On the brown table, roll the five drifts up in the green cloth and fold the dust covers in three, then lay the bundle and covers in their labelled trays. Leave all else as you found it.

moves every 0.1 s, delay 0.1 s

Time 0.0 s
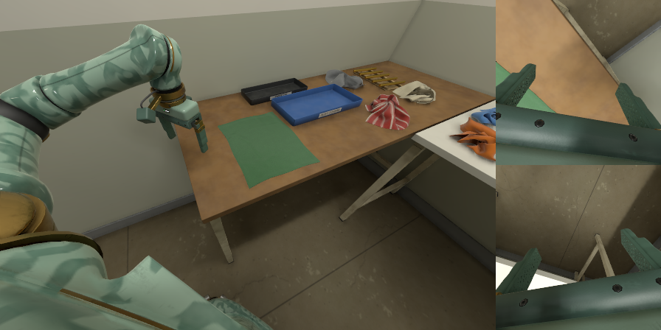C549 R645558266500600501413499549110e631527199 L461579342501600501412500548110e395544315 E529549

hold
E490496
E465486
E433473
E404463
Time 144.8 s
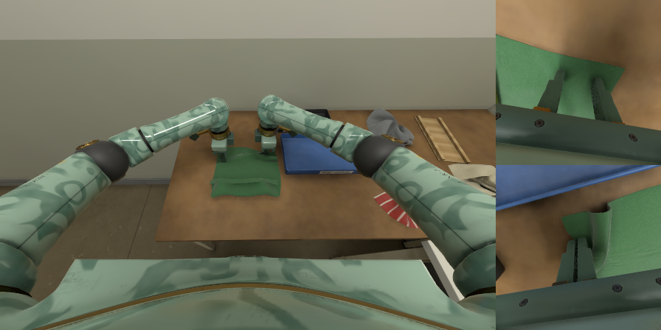C558 R520635351500600500499500400002e572572302 L480635348500600500501500600037e426573300 E500558

L500496515
L500500515
L501503511
L500504506
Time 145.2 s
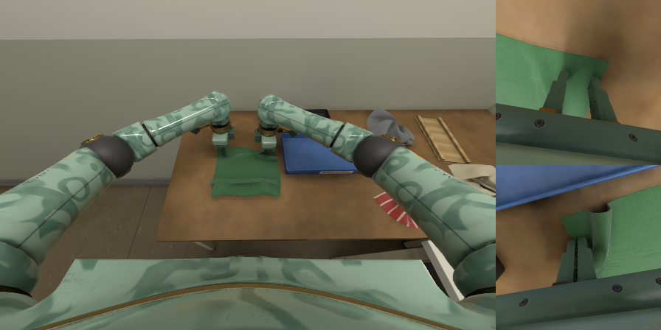C558 R520635351500600500499500400002e572572302 L481633353499600500502500600029e429571302 E500558

L500504502
L500503500
hold
hold
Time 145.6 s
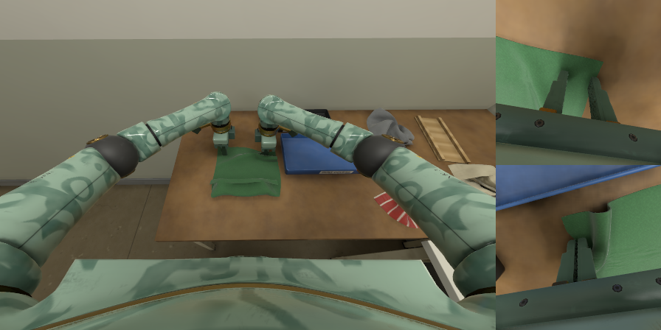C558 R520635351500600500499500400002e572572302 L481635355499600501502499600029e431572302 E500558

hold
L500502500
L500503500
L500504499
hold
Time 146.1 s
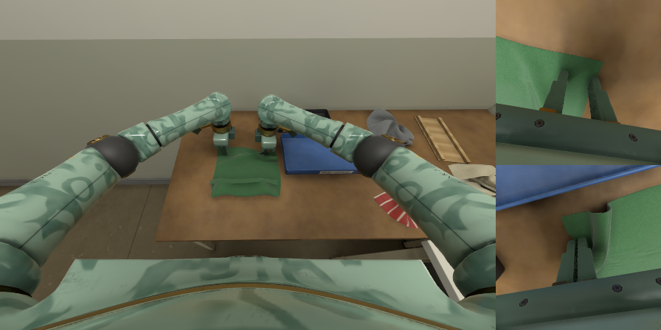C558 R520635352500600500499500400002e572572302 L481635355499600501502499600029e431572302 E500558

hold
L500504499500499500493
L500504498
L499504497499500500496
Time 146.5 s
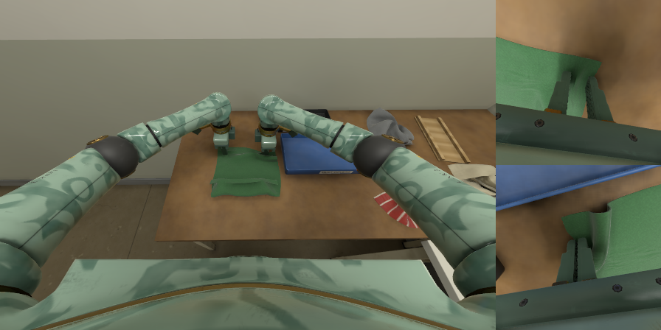C558 R520635352500600500499500400002e572572302 L481635355499600502501498600022e431572302 E500558

L499504496
L499504496500500500495
hold
L500504497499500500497
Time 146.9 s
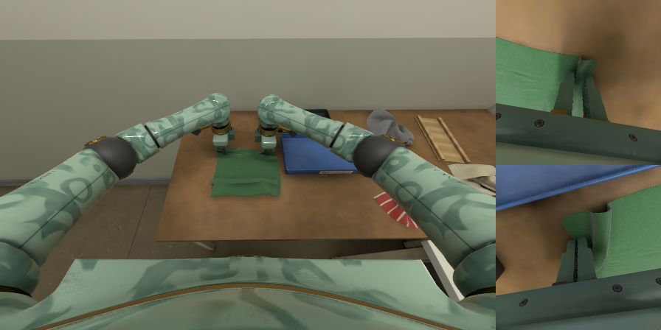C558 R520635351500600500499500400002e572572302 L481635354500600502501498600013e430572302 E500558

L500504496
L500504496499500500497
hold
L500504497
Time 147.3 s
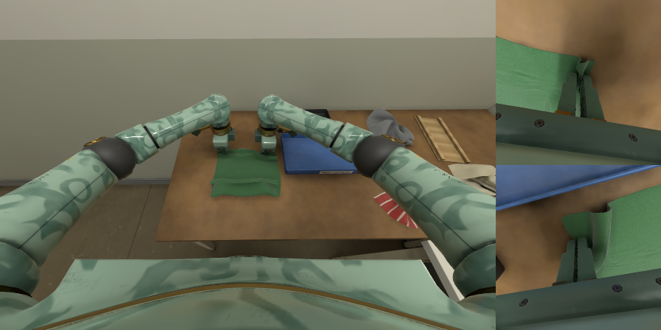C558 R520635351500600500499500400002e572572302 L481635353500600501501499600007e429573302 E500558

L500504496
L499504496
hold
hold
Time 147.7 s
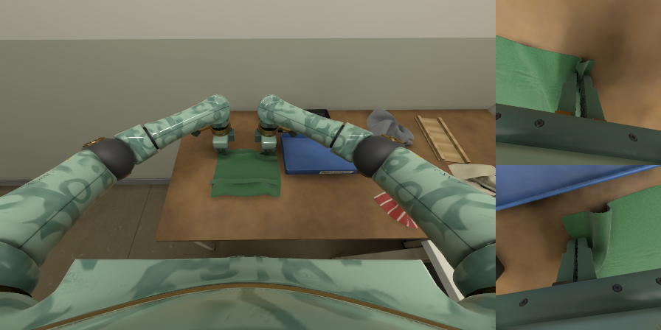C558 R520635351500600500499500400002e572572302 L481635353500600501501499600007e429573301 E500558

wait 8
L500500500500500500500
hold
hold
hold
L500500500
hold
hold
hold
L500500500500500500504
hold
L500500500500500500495
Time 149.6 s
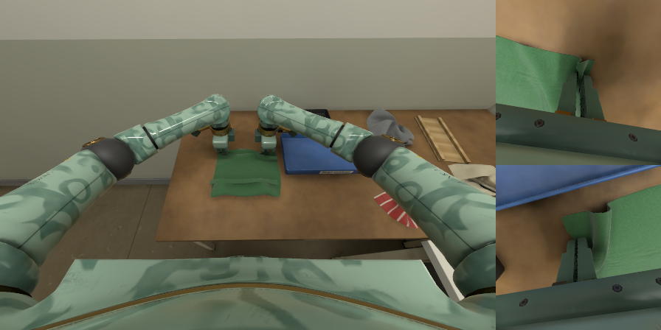C558 R520635351500600500499500400002e572572302 L481635353500600501501499600010e429573301 E500558

L500500500500500500494
hold
hold
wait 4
R501499499 L500499498
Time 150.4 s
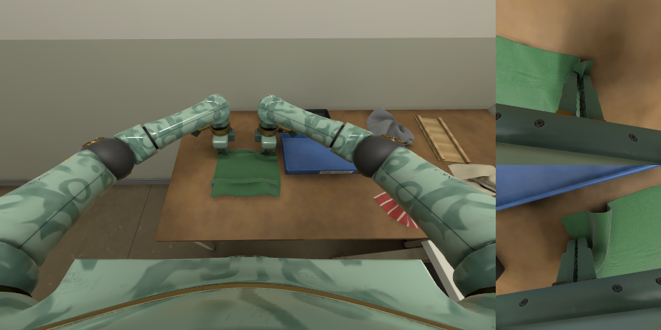C558 R520635351500600500499500400002e572572302 L481635353500600501501499600006e429573301 E500558

R501494499 L500497496499500501500
R500485499 L500489494
R500476498 L500481492
R500473495 L500477489499500500500
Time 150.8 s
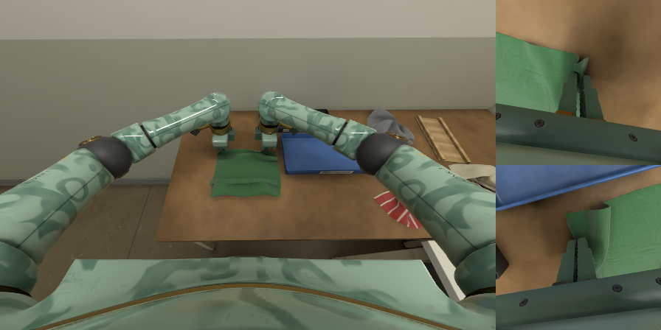C558 R520630351500600500499500400002e573570303 L481631350499600501501499600006e428572301 E500558

R500472492 L500476487
R501474489 L500477486
R500474487 L500479485
R499475486 L500480485
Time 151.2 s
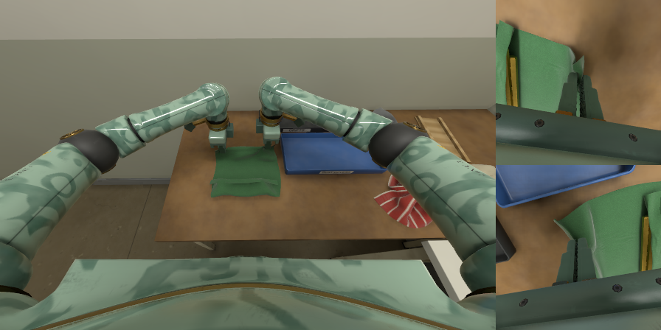C558 R521618347500600500499500400002e578565304 L481621345499600500501500600006e422568302 E500558

R500475485 L500480484
R500477483 L501481482
R500479480 L500483481
R500482478 L500485480
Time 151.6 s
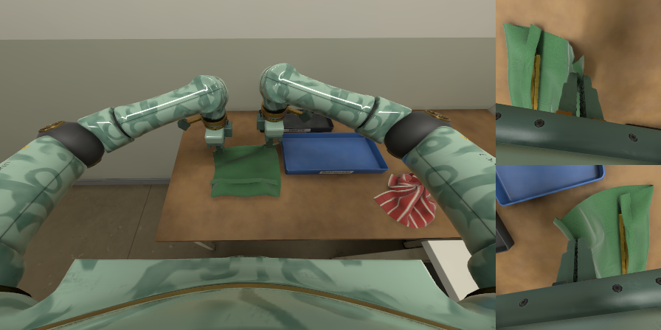C558 R521608340500600500499500400002e583559305 L481613337499600500501500600006e418563303 E500558

R500484476 L500487479
R499486476 L500489480
R500488478 L500492482
R500492483 L500494486
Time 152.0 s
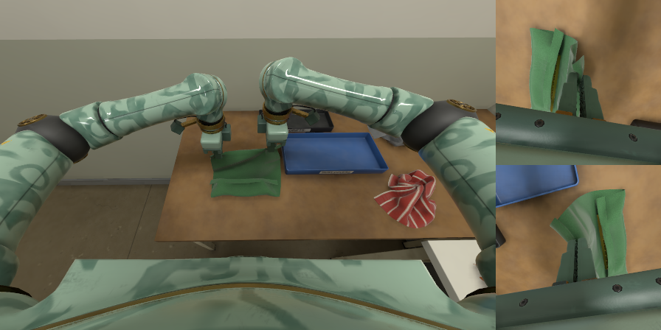C558 R520601329500600500499500400002e587554306 L481608329499600500501500600006e413559303 E500558

R499495490 L500496491
R500497495 L500498496
hold
R500500500
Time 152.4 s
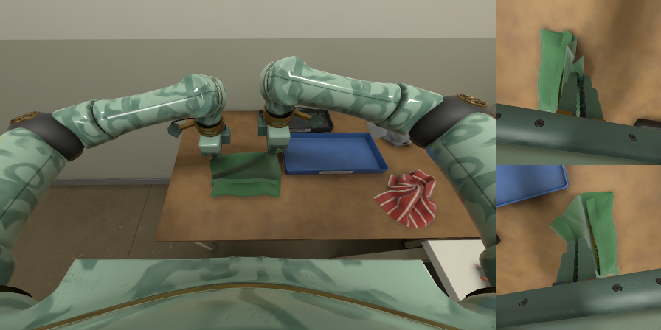C558 R520599325500600500499500400002e589551306 L481606326499600500501500600006e412557303 E500558

hold
hold
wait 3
R500499495 L500499496
R500499489 L500499491
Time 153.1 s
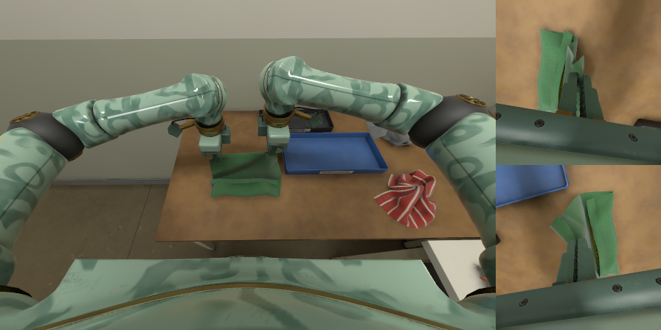C558 R520599326500600499499499400002e589551306 L481606326499600500501500600006e412557303 E500558

R500500481 L500499484
R499501474 L500499478
R499501471e504503498 L500500475e494504496
R499503470500500500500 L499502474
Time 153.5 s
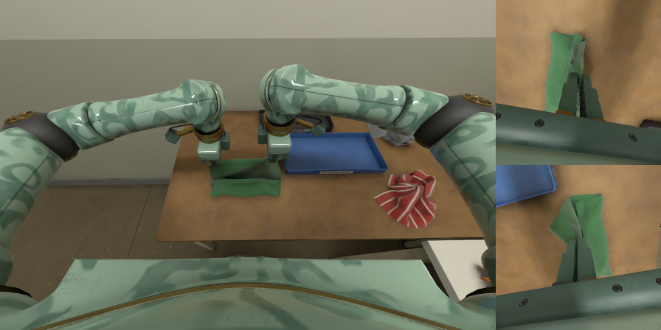C558 R520599318500600500499500400002e590551305 L481606319499600500501500600006e410557302 E500558

R499507470 L499505475
R500510471500500500500 L500508476
R500514472 L500511477500500499500
R500517474 L500514478
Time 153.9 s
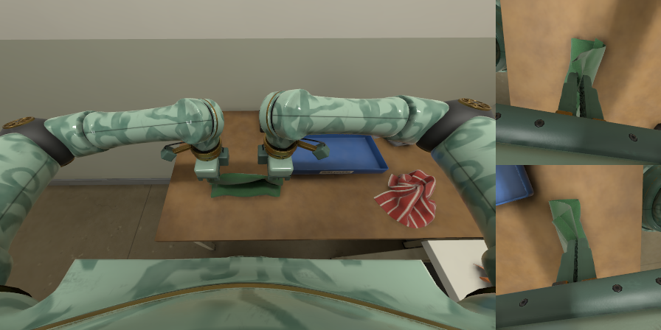C558 R520602305500600500499500400002e592553304 L481608308499600500501500600006e409559300 E500558

R500520476 L500516481
R500522479e500522493 L500518484
R500524483 L500520486
R500526485 L500521488
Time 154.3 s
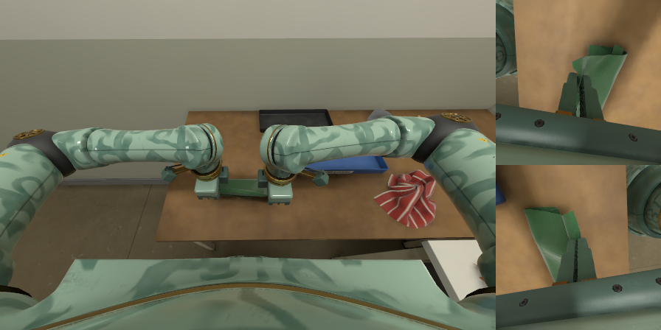C558 R520611295500600500499500400002e591560302 L480616300500600500501500600006e408565298 E500558

R500527487 L499521490
R500525489 L500520492e500517490
R500519491 L500515495e501514492
R500511495 L500509497
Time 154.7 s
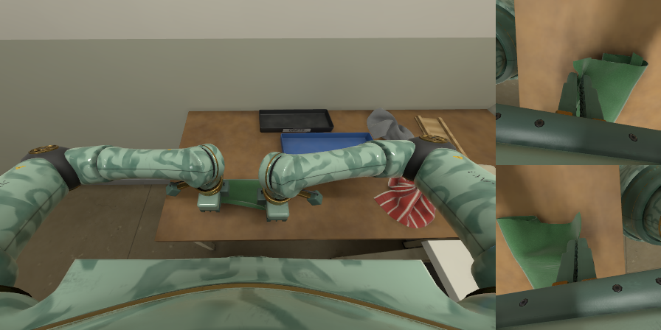C558 R520623289500600500499500400002e591570298 L480625296500600500501500600006e407572294 E500558

R500505497
hold
L500500499
hold
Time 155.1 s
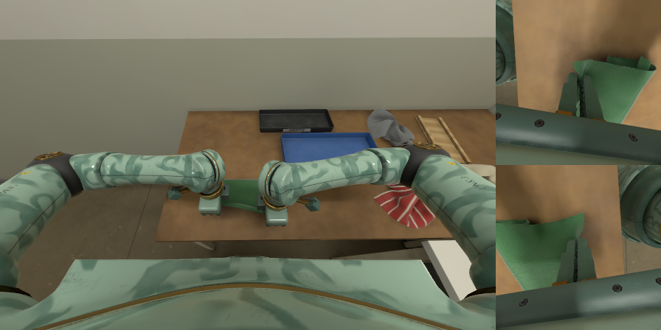C558 R520626287500600500499500400002e591572297 L480627295500600500501500600006e407574292 E500558

R500500500
R500502499 L500501499
R500505498 L499504498
R500508497500499501500 L498507497499500501500
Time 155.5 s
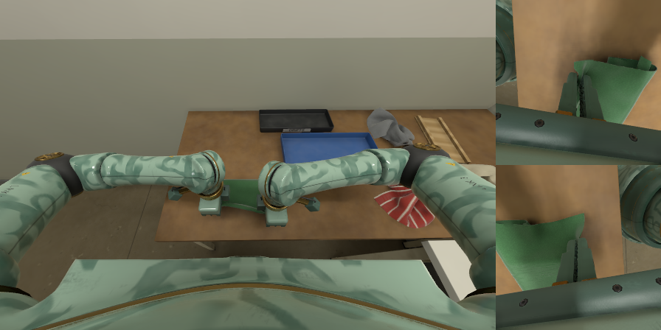C558 R520627287500600500499500400002e591572297 L480628295500600500501500600006e407574292 E500558

R499510497 L498509497
R499511497 L499510497
R499512497499500500500 L498510498499500500500
R500509498498500500500 L498508499
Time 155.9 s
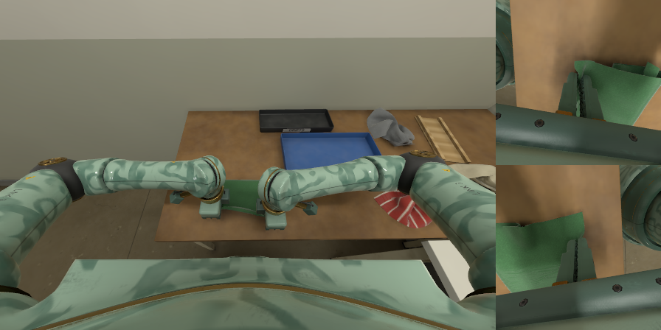C558 R519632286500600499500499400002e591576294 L480632293500600499501501600006e407576290 E500558

R500506498 L499505499499500500500
R500503499 L500502499
hold
hold
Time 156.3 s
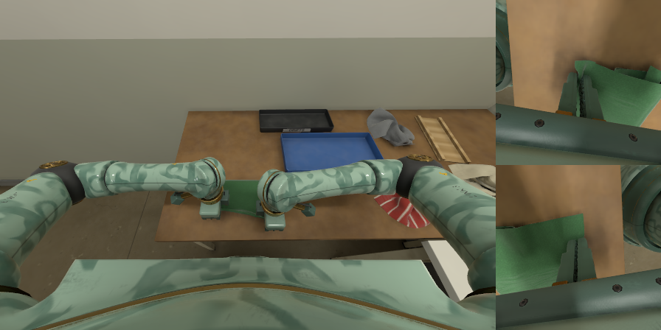C558 R519634286500600498500498400002e591577293 L479634293500600497501503600006e407577289 E500558

R500500500500500500511 L500500500500500500507
hold
hold
hold
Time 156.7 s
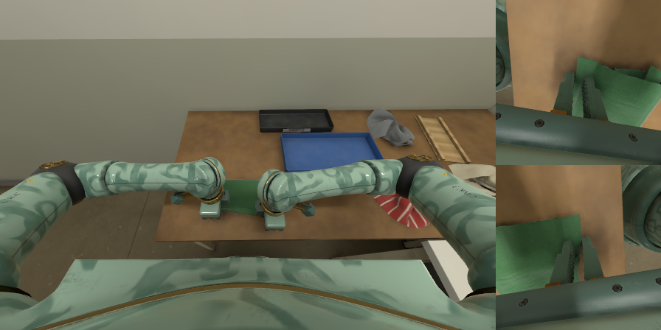C558 R519634286499600498500498400013e591578293 L479634293500600497501503600013e407578289 E500558

R500499499 L500499499
R500499497 L500500496
R500500496 L500500493
R500501495 L500500491
R500501494 L500500491
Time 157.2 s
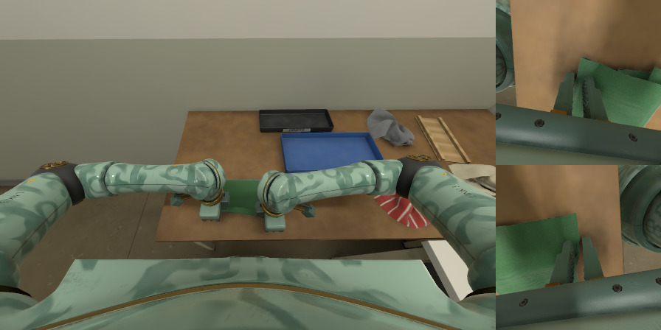C558 R519634285499600498500498400013e591578293 L479635292500600497501503600013e407578289 E500558

R500500494 L500500492
R500500495 L500501492
R500501495 L500501491
R500501495 L500500491
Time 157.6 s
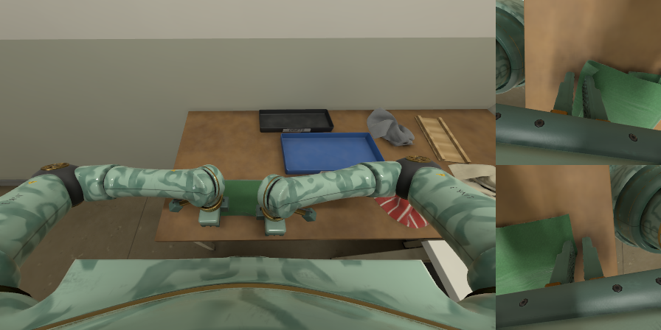C558 R519634283499600498500498400013e591578293 L479635288500600497501503600013e407578288 E500558

R500500494 L500500491
R500500495 L500500492
R500501497 L500500495
hold
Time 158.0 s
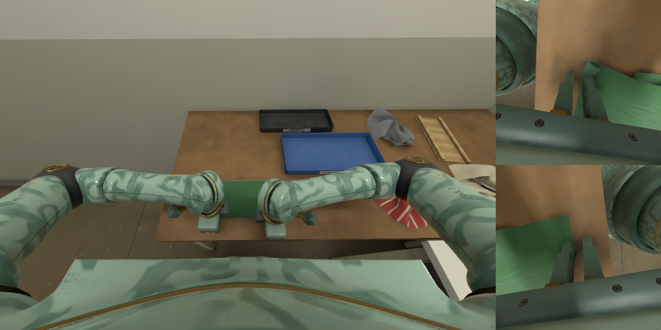C558 R519635281499600498500498400013e591579292 L479635285500600497501503600013e407579288 E500558

hold
R500499499 L500501496
R500497499 L500501492
R500497499 L499501491
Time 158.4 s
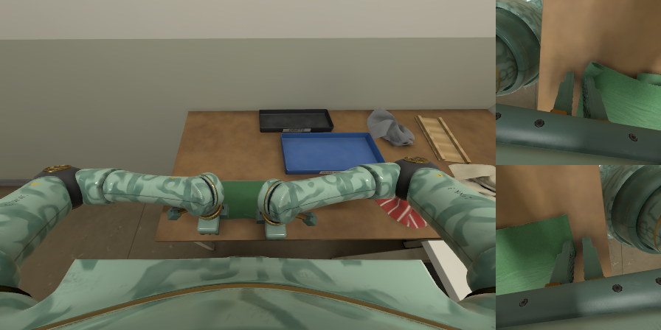C558 R519634280500600498500498400013e591579292 L479635283500600497501503600013e407579288 E500558

R500496499 L499501491
R500496500 L500501491
R500496500500500500505 L500500491499500500504
R500494500 L500496494500500500500
